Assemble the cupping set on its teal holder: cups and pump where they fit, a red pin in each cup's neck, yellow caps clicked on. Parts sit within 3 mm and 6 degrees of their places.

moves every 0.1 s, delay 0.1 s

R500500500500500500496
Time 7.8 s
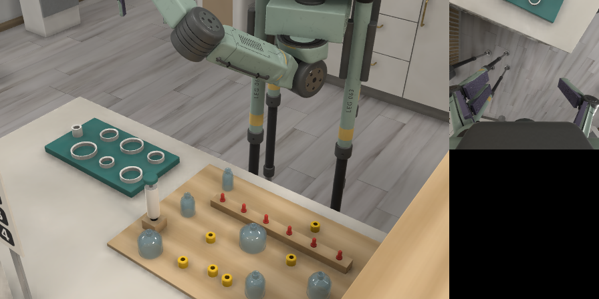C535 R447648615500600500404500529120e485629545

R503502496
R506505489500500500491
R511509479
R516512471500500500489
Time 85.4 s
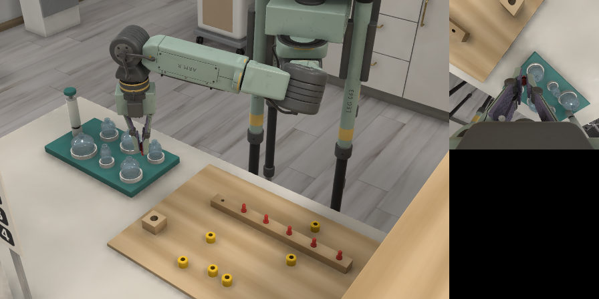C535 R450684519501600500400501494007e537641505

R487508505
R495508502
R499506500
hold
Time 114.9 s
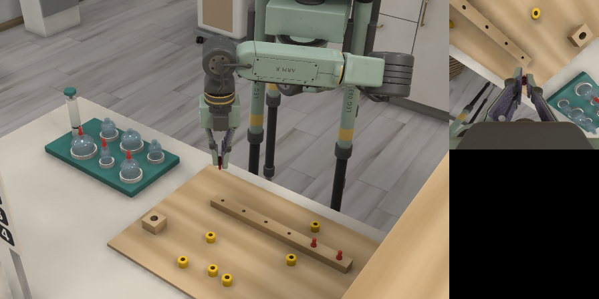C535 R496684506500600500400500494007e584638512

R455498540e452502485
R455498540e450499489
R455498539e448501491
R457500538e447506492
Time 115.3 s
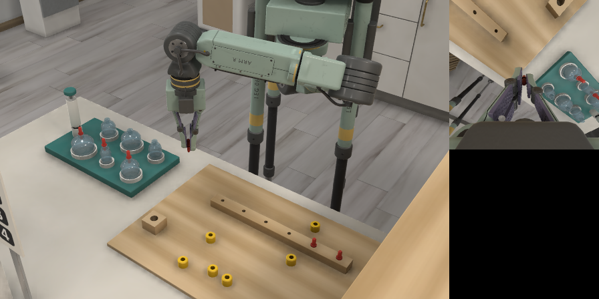C535 R477683522501600500400501494007e565637507

R457502538e447504497
R465505530
R474507524
R486509513
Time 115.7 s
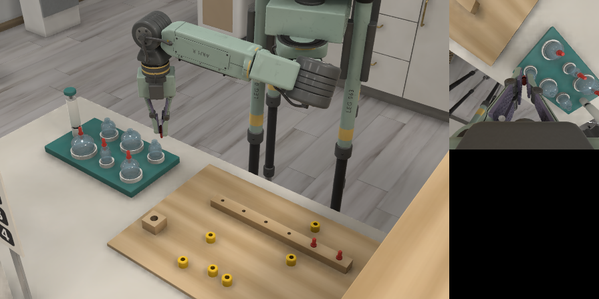C535 R461684537501600500400501494007e544637506

R494509505
R499506501
R500503500
hold
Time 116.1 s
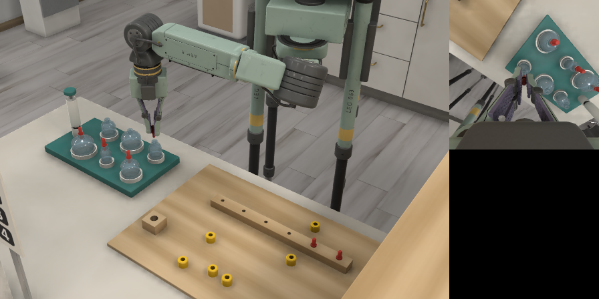C535 R457687540500600500400500494007e539638506

hold
hold
R500504499
R500508499
R500510499
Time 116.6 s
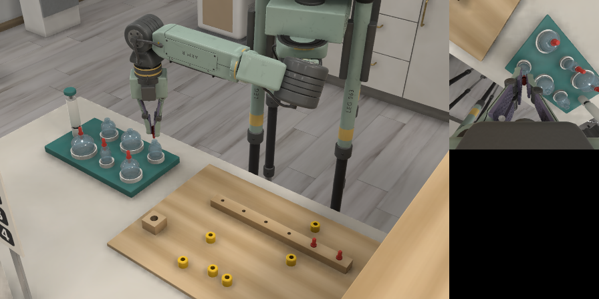C535 R457688540500600500400500494007e540638506

R500510500
R500510501
R500508500
R500505500
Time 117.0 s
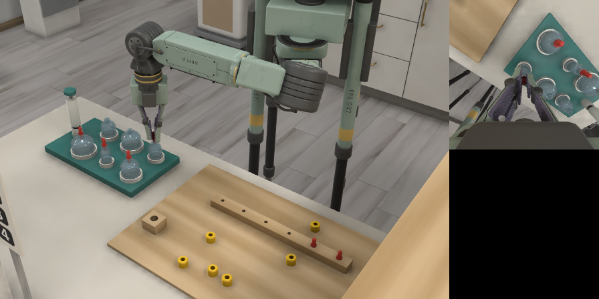C535 R457692540500600500400500494007e540640505

hold
hold
R500501500500500500514
hold
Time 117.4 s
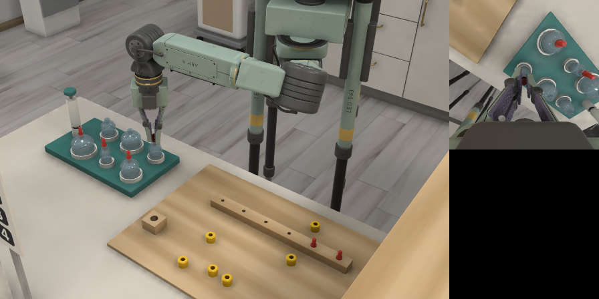C535 R457693540500600500400500494007e540641505

hold
hold
hold
hold
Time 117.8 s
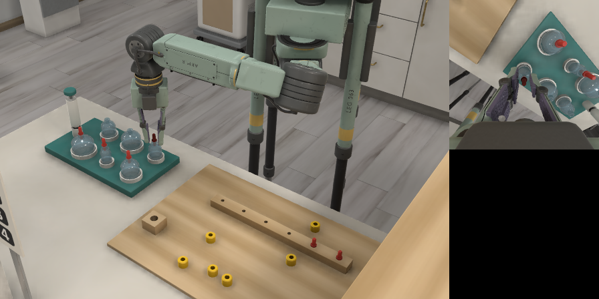C535 R457694540500600500400500494021e540641505

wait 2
R500491500
R501482499
R504470496
R510465491
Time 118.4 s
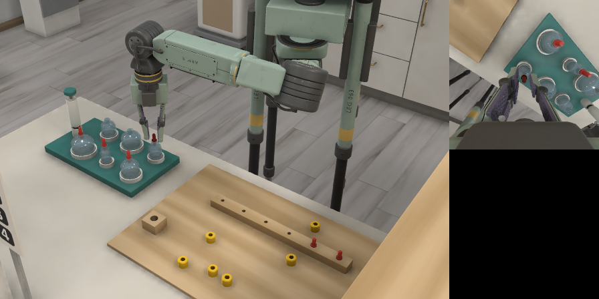C535 R457690540500600500400500494021e540639505

R522469481
R533480471
R540492465
R542501463
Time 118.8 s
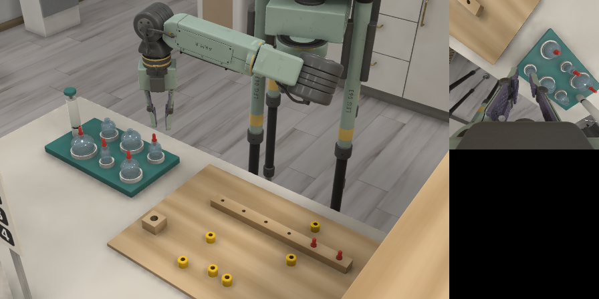C535 R465678533500600500400500494021e549636506

R542507463
R542510464
R543510463
R542510464e545506510
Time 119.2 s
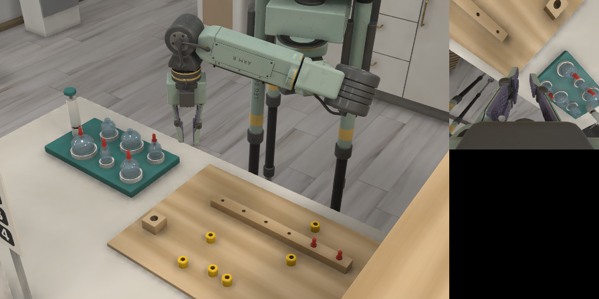C535 R482680518499600500400499494021e569643505

R542510463e545498516
R542509464e540503515
R542509463e536509514
R541509464e534501518
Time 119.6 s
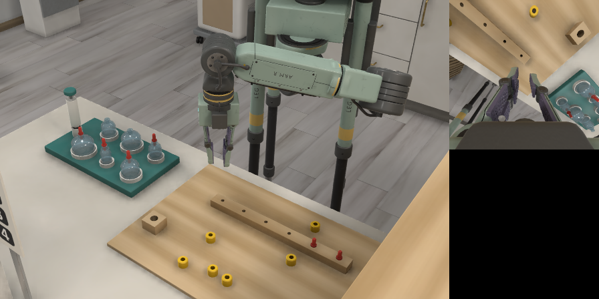C535 R499684503500600500400500494021e587646510

R542510464e532499519
R542509464e527505515
R542510463e524509513
R541510464e520498516
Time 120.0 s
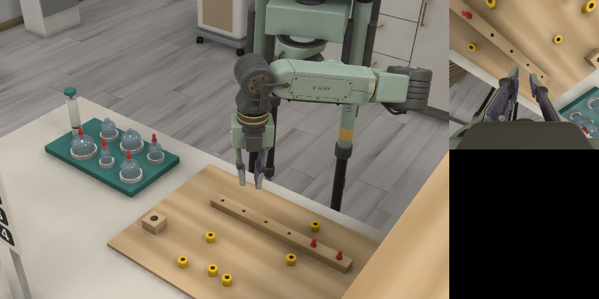C535 R517687488500600500400500494021e600648516

R542509463e518496516
R541508465
R540511465
R538513467
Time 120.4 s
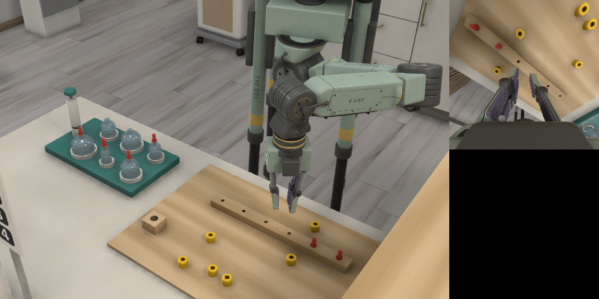C535 R531691475500600500400500494021e607649522

R529514474
R521514481
R511512489
R504509496
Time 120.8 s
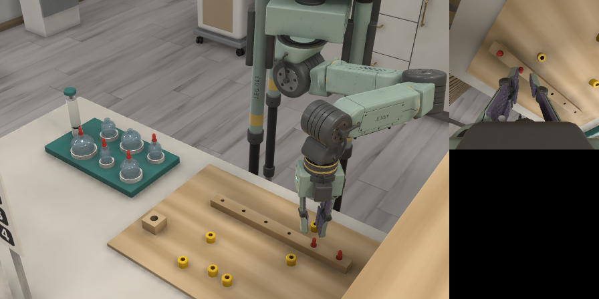C535 R546697462500600500400500494021e610653523

R501506499
hold
hold
hold
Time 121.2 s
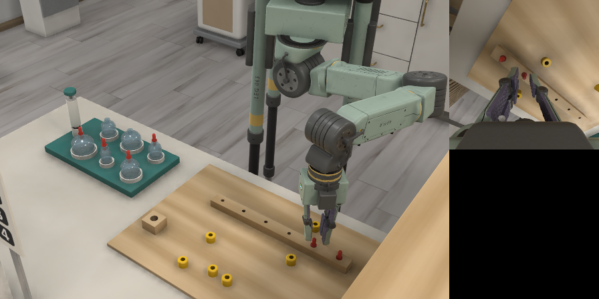C535 R548700461500600500400500494021e611655523

hold
R499504501
R500508501
R500511501
R500512500
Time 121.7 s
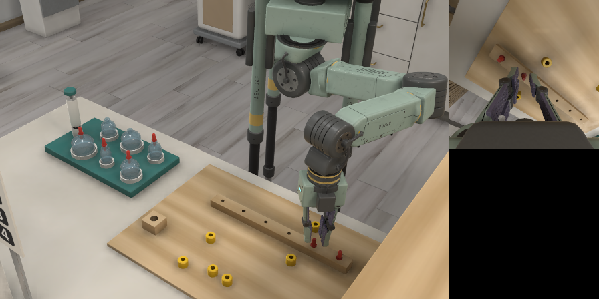C535 R547702461500600500400500494021e611655523

R500511500
R500508500
R500504500
hold
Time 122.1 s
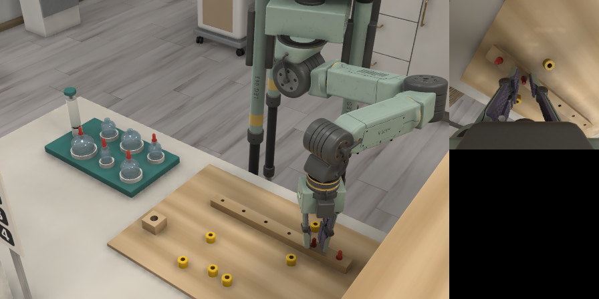C535 R547705461500600500400500494021e612657523

hold
R500500500500500500486
hold
hold
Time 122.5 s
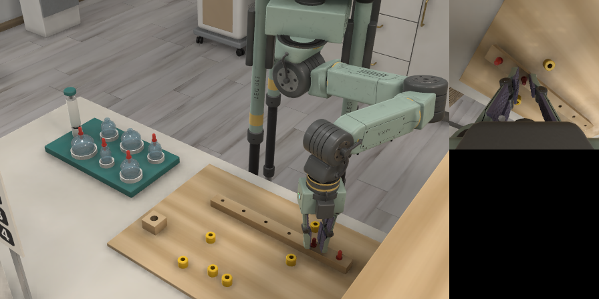C535 R547706461500600500400500494019e612658523

hold
hold
hold
R500500500500500500497
hold
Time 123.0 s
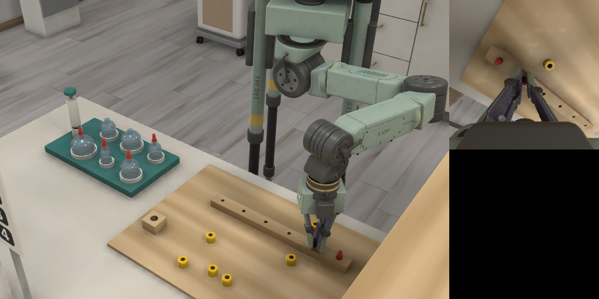C535 R547706461500600500400500494007e612658523

hold
hold
hold
R500491500
R499481500
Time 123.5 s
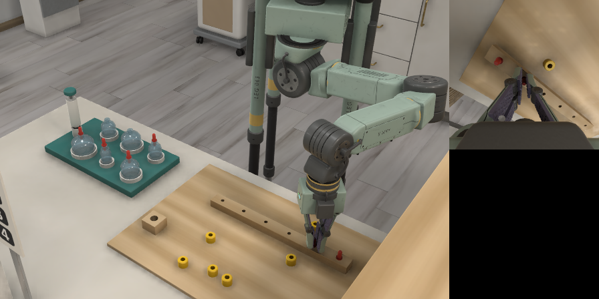C535 R547706461500600500400500494007e612658523

R496468503
R491461508
R480461517
R470468526
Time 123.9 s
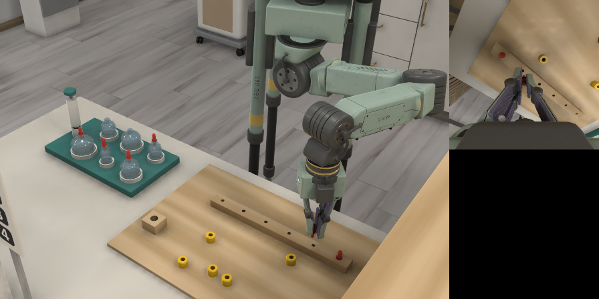C535 R546694462500600500400500494007e610652523

R461477533
R458485535
R456491537
R456494537
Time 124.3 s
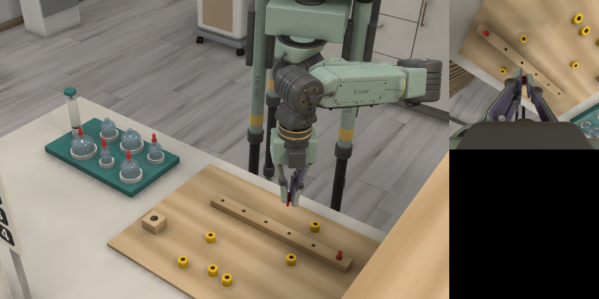C535 R531684475500600499400500494007e605645522

R457495537e481486492
R456495537e478485492
R456495537e475485491
R456495537e472486490
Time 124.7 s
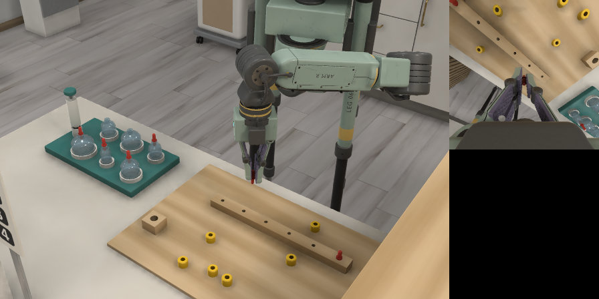C535 R513681490500600499400500494007e597639519

R456495537e468494485
R456495537e464501482
R456495537e461498485
R456495537e457499485
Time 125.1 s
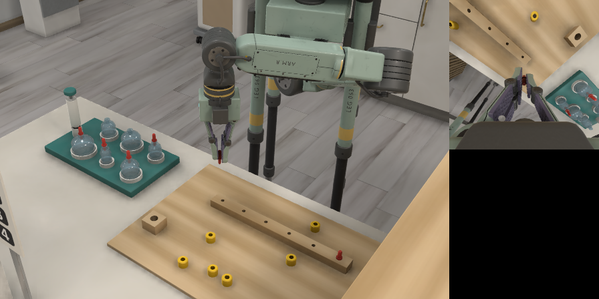C535 R496679505500600499400500494007e584636513

R456494537e454501486
R457495536e454497491
R456495537e450498493
R456495538e447502494
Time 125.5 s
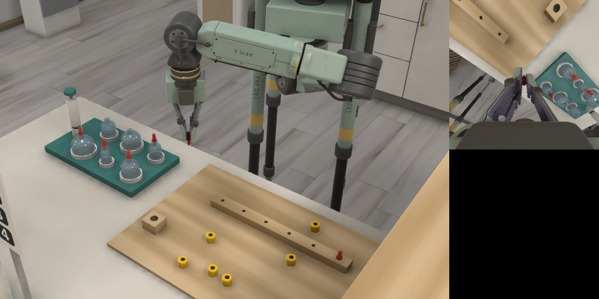C535 R480677519500600500400500494007e565634508

R457495537e448499499
R456495537e445501502
R457496537e445505504
R456501537e446504508
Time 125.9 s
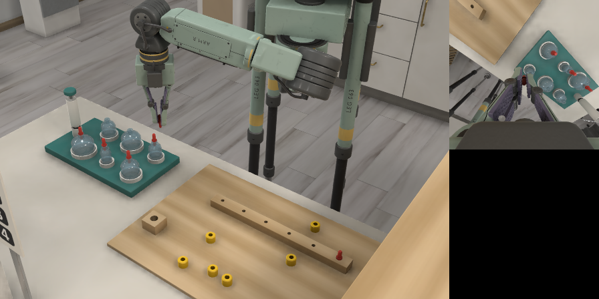C535 R460675536501600500400501494007e543634507

R459510535
R464519530
R476525520
R487527510
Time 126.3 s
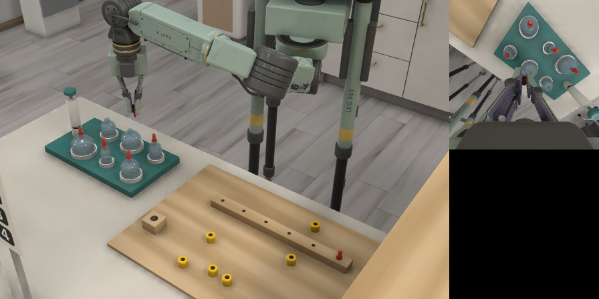C535 R443678550501600500400501494007e522635512

R496521503
R499513501
R500506499
R500503499
